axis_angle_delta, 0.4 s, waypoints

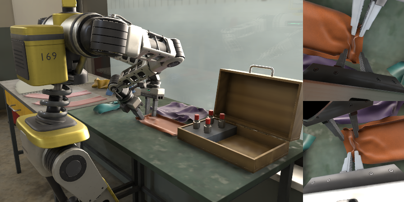R 374 104 777, 58 5 -81, 8 -100 -1, 9. L 441 113 777, -17 -4 -98, -8 100 -3, 36. Base. Camera -343 -896 1207, 59 76 -28, 78 -62 -1

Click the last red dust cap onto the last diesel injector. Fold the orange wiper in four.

right position: 0.0 -0.1 -0.5; rotation: -0.32 0.91 -0.27 0.5; gripper: 0.4
left position: -0.1 1.0 -0.1; rotation: -0.98 0.21 0.06 1.7; gripper: 4.1
base: 0.0 0.0 0.0
